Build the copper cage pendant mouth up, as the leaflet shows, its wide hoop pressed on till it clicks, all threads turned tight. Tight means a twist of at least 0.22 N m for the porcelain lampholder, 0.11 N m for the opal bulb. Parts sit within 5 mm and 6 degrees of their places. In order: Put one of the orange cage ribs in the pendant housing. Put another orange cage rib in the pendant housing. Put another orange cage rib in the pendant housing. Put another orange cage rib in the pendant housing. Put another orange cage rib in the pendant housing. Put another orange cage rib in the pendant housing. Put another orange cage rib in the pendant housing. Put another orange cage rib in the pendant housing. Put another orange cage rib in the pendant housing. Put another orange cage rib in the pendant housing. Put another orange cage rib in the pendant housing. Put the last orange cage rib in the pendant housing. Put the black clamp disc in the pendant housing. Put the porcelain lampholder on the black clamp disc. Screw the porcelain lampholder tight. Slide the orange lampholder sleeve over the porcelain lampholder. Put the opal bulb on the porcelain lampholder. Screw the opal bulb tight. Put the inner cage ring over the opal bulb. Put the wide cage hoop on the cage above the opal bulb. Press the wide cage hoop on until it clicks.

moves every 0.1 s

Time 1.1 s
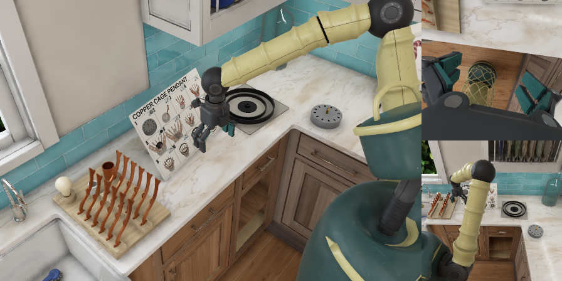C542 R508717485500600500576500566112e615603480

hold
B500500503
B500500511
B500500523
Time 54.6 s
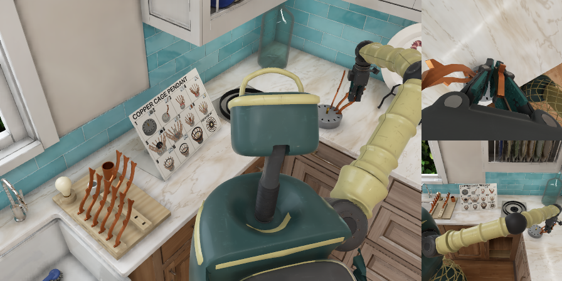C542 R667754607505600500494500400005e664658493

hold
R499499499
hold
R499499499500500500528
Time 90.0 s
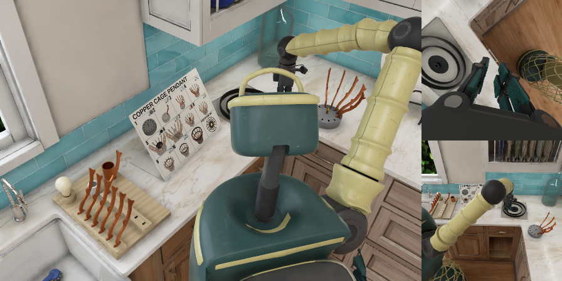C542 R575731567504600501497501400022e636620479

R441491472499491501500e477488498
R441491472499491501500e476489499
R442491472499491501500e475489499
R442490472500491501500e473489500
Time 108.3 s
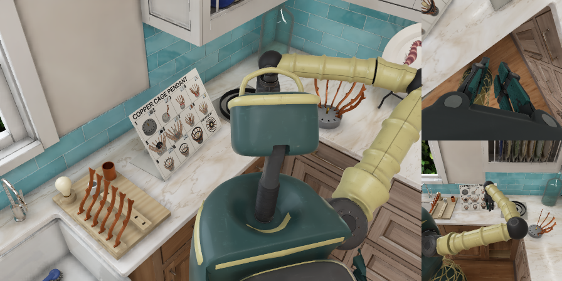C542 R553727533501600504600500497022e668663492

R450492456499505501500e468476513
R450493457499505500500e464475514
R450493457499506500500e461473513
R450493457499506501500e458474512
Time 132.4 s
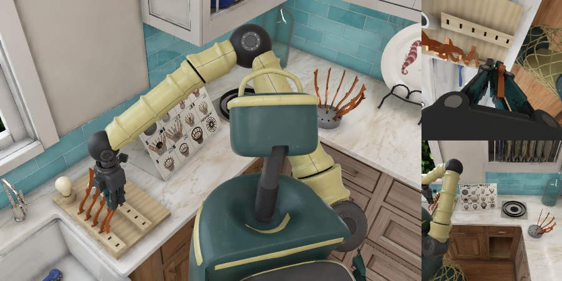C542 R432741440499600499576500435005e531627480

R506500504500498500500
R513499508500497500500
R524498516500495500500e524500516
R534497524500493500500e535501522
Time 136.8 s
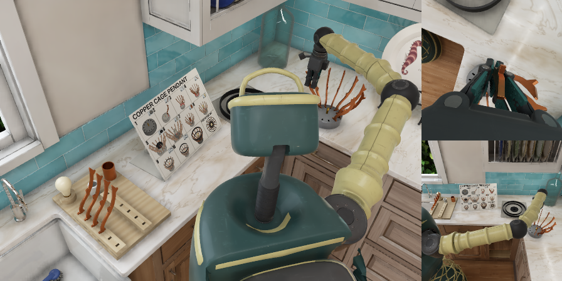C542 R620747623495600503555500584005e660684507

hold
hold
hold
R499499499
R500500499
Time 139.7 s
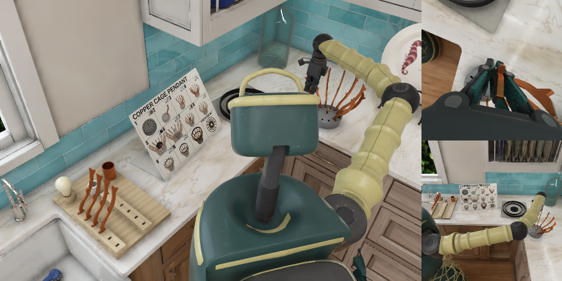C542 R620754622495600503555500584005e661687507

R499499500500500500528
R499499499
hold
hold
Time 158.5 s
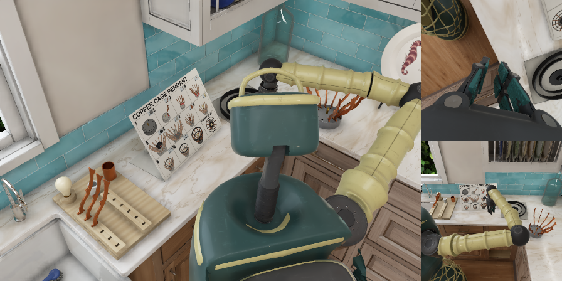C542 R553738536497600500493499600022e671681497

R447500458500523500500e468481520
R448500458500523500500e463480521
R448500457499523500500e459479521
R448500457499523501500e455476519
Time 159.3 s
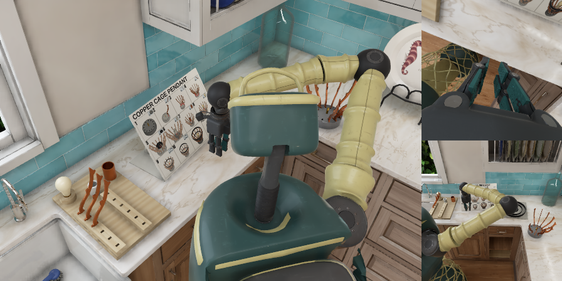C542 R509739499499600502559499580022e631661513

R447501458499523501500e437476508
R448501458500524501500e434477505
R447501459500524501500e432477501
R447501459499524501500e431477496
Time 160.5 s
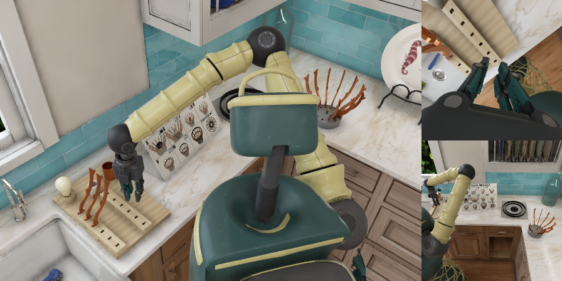C542 R444742449501600501599499487022e543635496

R440506475500527502500e443498467
R443508484500526502500e450503470
R449508495500524502500e458506475
R459508505500521502500e470512488
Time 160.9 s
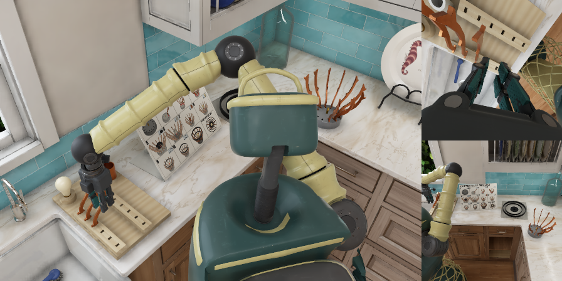C542 R421745442501600500587499451022e521636483

R469509511500516501500e480523504
R480507512500510501500e489524511
R488505510500506501500e495517510
Re499508506
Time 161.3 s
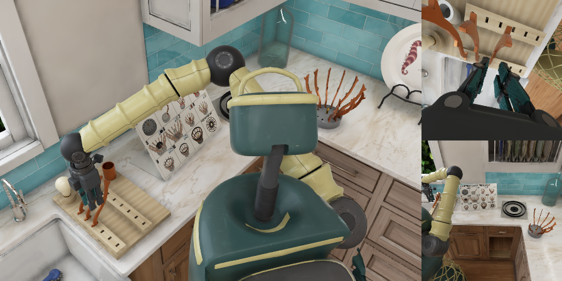C542 R410748446501600500576499436022e515645485

R499500501501501501500
hold
hold
R500500501
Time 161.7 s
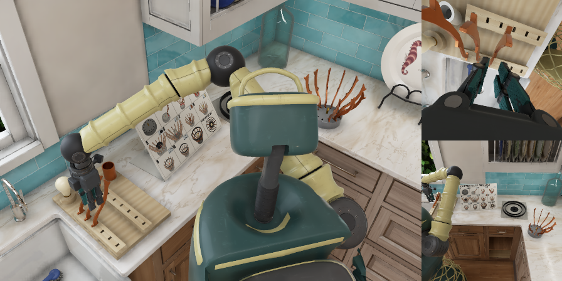C542 R410748446500600500576500435022e515645485

hold
R500500501
R500501501
hold
hold
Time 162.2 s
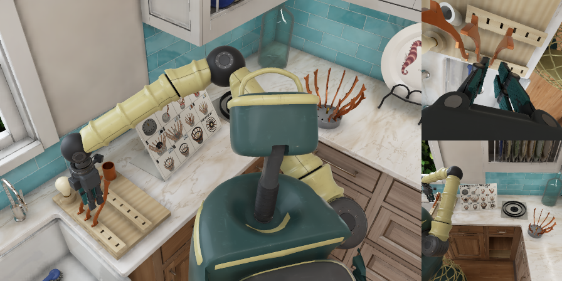C542 R410748446500600500576500435022e515646485

hold
R503502502499500500500
R507505506
R511509511
R513512513e511505512
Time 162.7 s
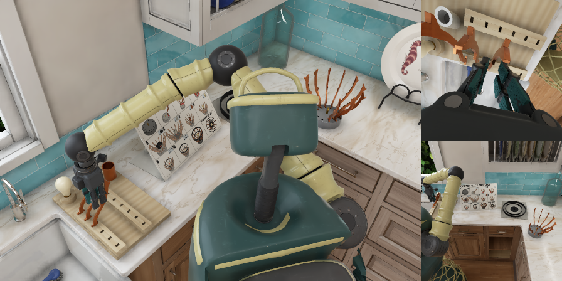C542 R413751449500600500576500435022e517646488

R511510511
R507507508
R503503503500500500500
hold
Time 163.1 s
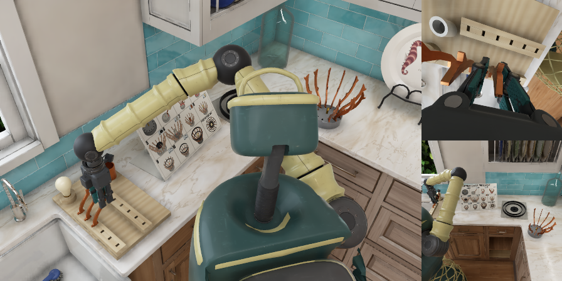C542 R416754453500600499576500435022e520647491

R500499500
R501500501500500500478
hold
hold
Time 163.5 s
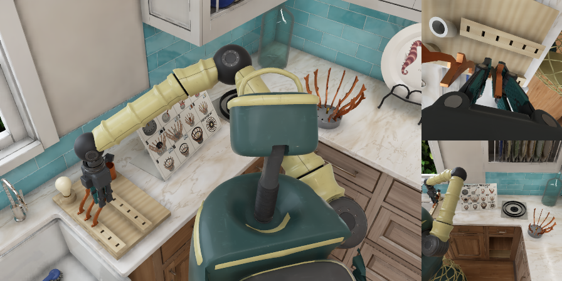C542 R416754453500600499576500435006e520647491

R499499499
hold
hold
hold
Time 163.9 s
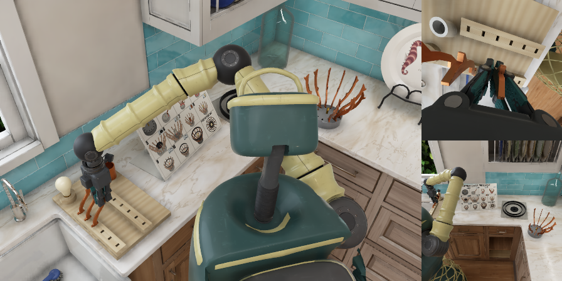C542 R416754453500600500576500435005e520647490

hold
hold
R500499499
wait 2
R500500499
hold
R500499499
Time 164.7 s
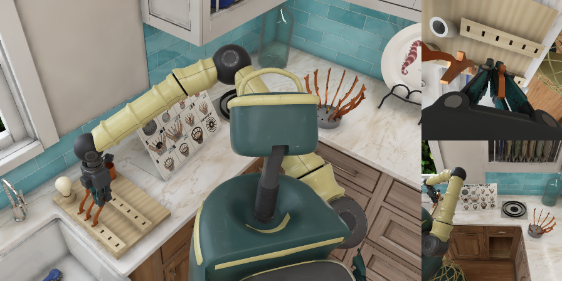C542 R416754453500600500576500435005e520647490

R500493499
R500486499
R500477499e508494501
R500472499e510493502
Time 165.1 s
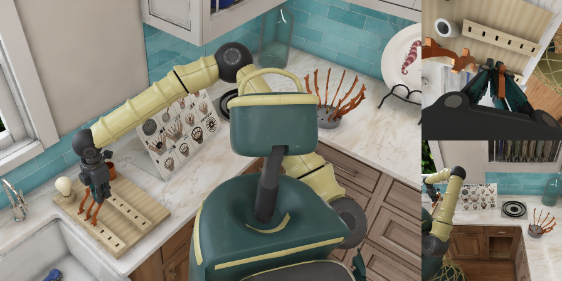C542 R416748452500600500576500435005e521644489

R500476500
R500484501
R500493500
hold
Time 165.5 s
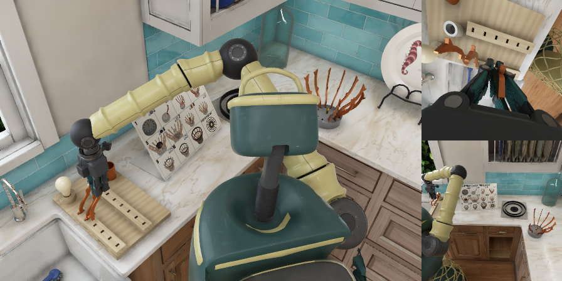C542 R416741452500600499576500435005e524642489

R500500500
hold
R501499500
R506499503500499500500
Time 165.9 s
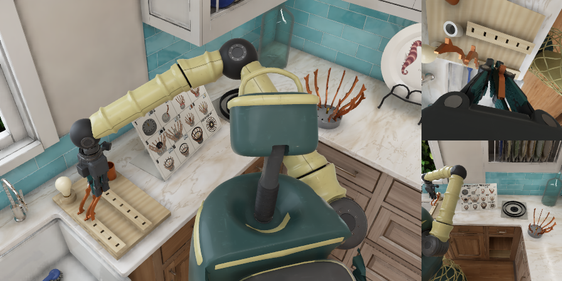C542 R416741453500600499576500435005e524642489

R512499506500497500500
R523498513500494500500e523501515
R533497520500491500500e533502521
R543497528499487500500e544501525
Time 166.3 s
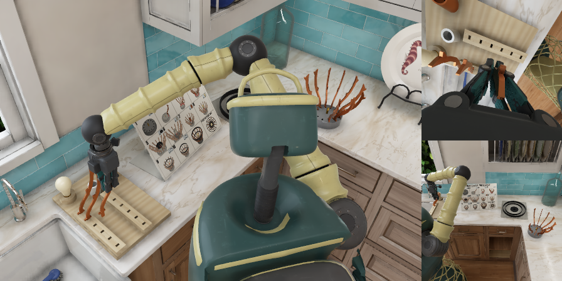C542 R425740458499600500582500442005e533641495

R549497533500485499500e551502526
R552498536500484499500e555505526
R553500538500484499500e557507524
R553499539500484499500e558508521
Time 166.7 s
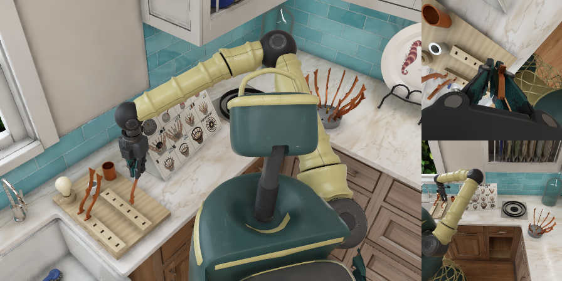C542 R447739474499600499593501463005e557643507

R552499539501484499500e558510518
R552499539501484499500e558512515
R552500539500484499500e559513512
R552500539500484499500e559513509
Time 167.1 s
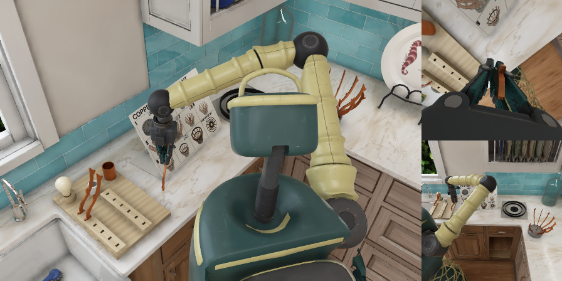C542 R469739491499600500599501486005e583648514

R552500539501484499500e558514506
R552500539501483499500e557516503
R552500540501483499500e557517500
R551500540500484499500e555517497
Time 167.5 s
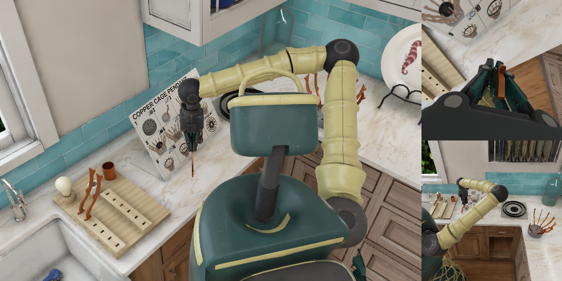C542 R488739507499600501600501508005e609655516

R550499540500484499500e552517495
R550500540501484499500e551518493
R551500540501483499500e550517490
R552500540501483499500e547518488
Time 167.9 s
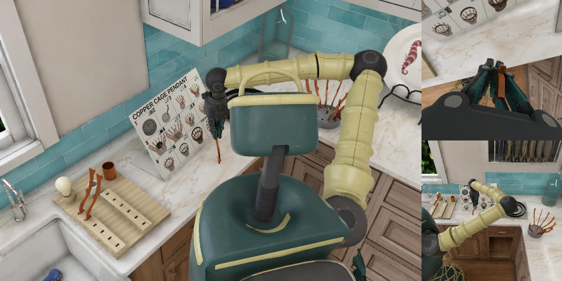C542 R510739524499600501595501532005e632663514

R551500540501484500500e545518487
R551500540501484500500e541517486
R551500540501484499500e537517486
R551500540501484499500e533517486
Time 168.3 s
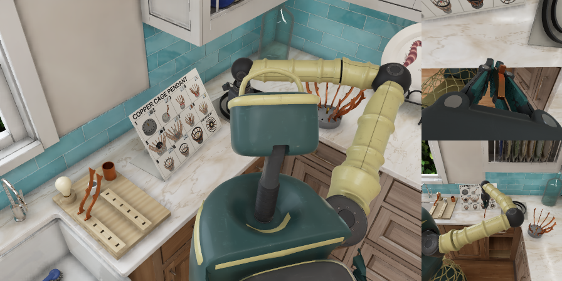C542 R535739544498600502582500557005e651671508

R551500540500484500500e532516485
R551500540500483500500e528515486
R550500540501483500500e524514487
R550500540501484500500e521512488
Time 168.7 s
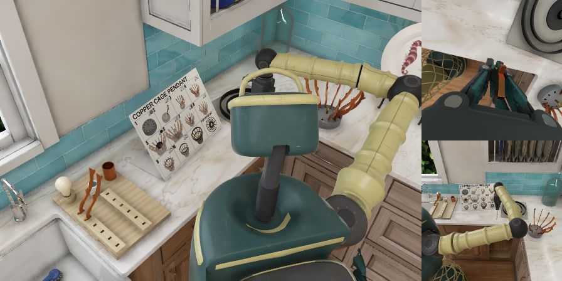C542 R557740562497600502566501575005e663678502

R551501540501484500500e519512489
R551501540501484500500e515511491
R550501540501484500500e512511493
R550501540501483500500e508509496
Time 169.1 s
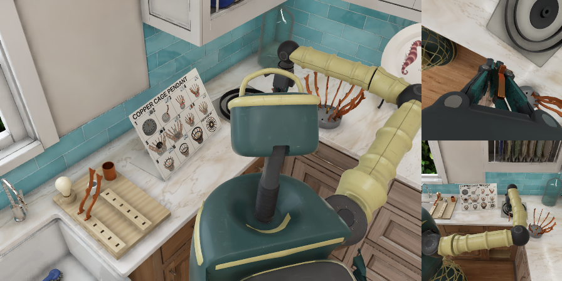C542 R578740580495600501546501589005e670683498

R550501540501483499500e505507498
R550502540501484499500e502507500
R549502539501484500500e500507502
R546503536501486500500e498506503
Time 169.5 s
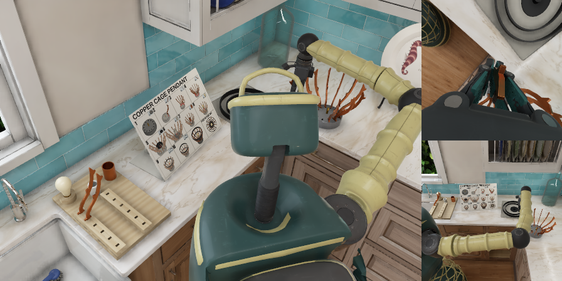C542 R600741597495600500523501597005e672687498

R540504532501487499500e495504505
R530504525501490499500e494504506
R521505519501492499500e495504505
R513508511
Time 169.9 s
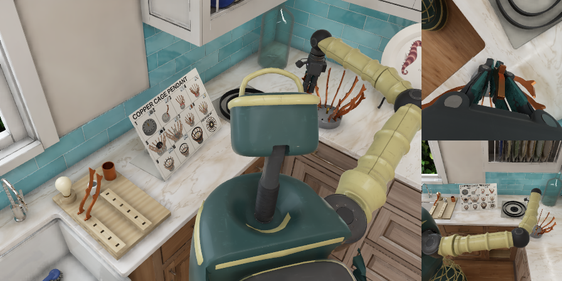C542 R614744609495600500507501600005e670689500

R506508505501498500500
R501505502
hold
hold
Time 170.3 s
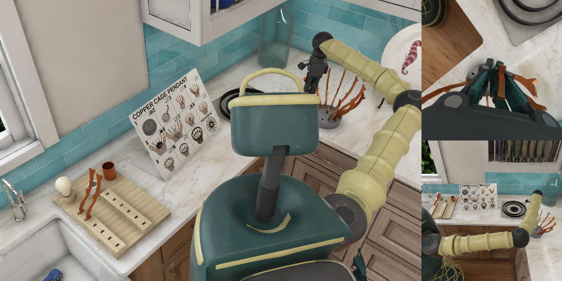C542 R616747610495600500505500600005e670690501

hold
hold
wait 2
R499498499
hold
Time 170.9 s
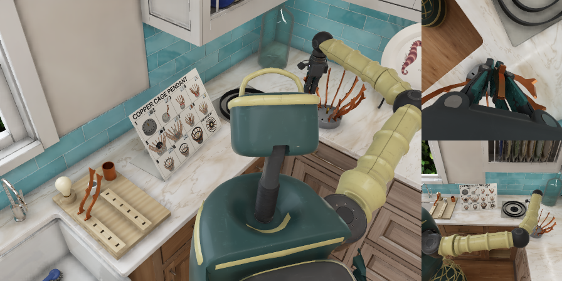C542 R616747610495600501505500600005e670690501

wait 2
R500500499
R500502499
R500504500
R500505500
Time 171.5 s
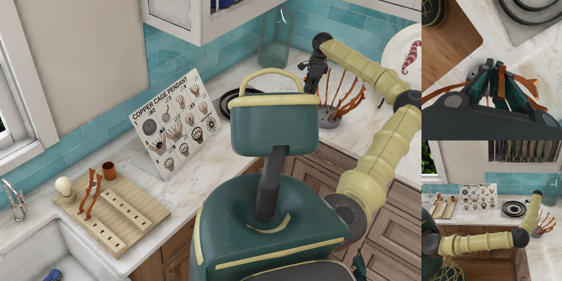C542 R616748610495600501505500600005e670690501

R499504499
R499504499
R499504499
R499504500
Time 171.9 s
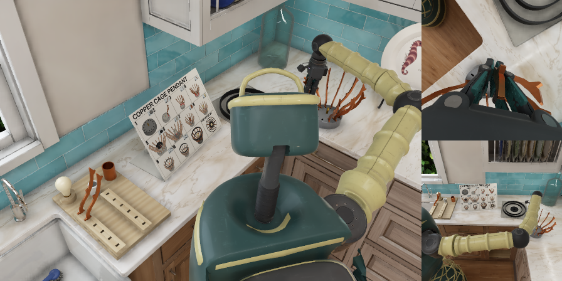C542 R616750610495600501505500600005e670691501

R500505500
R500505499
R499504499
R499503499
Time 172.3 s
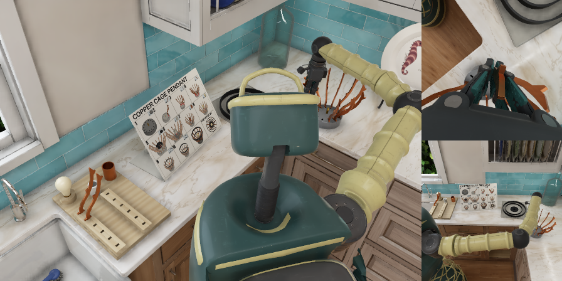C542 R616752610494600501505500600005e670692501

R499504500
R499504500
R499503499
hold
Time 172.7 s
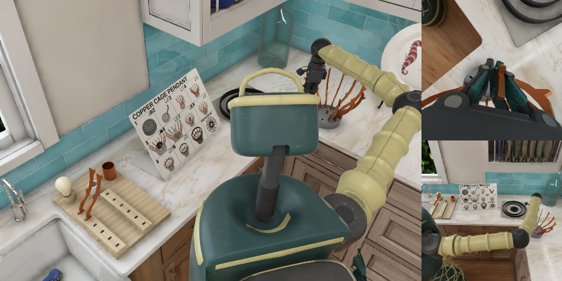C542 R616754610495600500505500600005e670692501

hold
R500499500500500500528
hold
R499499499
